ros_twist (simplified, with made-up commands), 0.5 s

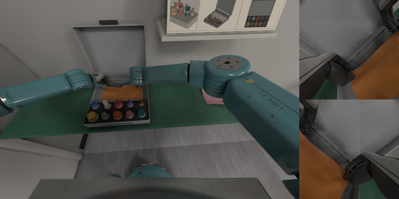R 610 70 41, 11 1 -99, 99 6 12, 0, tips 17 41 122, 22 55 125, 4 55 124. L 596 268 40, 13 0 -99, -99 -6 -13, 0, tips 17 -43 122, 22 -57 124, 4 -54 124. Base. Camera 176 0 489, 59 0 -81, 0 -100 0

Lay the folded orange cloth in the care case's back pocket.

right_twist: {linear: {x: 0.006, y: 0.001, z: 0.002}, angular: {x: 0.00, y: -0.03, z: 0.00}}
right_gripper: {position: 0.000}
right_thumb: {thumb_x: 0.000, thumb_y: 0.000, thumb_z: 0.000}
right_index: {index_x: 0.000, index_y: 0.000, index_z: 0.000}
right_middle: {middle_x: 0.000, middle_y: 0.000, middle_z: 0.000}
left_twist: {linear: {x: 0.007, y: -0.001, z: 0.002}, angular: {x: 0.00, y: 0.00, z: 0.00}}
left_gripper: {position: 0.000}
left_thumb: {thumb_x: 0.000, thumb_y: 0.000, thumb_z: 0.000}
left_index: {index_x: 0.000, index_y: 0.000, index_z: 0.000}
left_middle: {middle_x: 0.000, middle_y: 0.000, middle_z: 0.000}
cmd_vel: {linear: {x: 0.000, y: 0.000}, angular: {z: 0.000}}
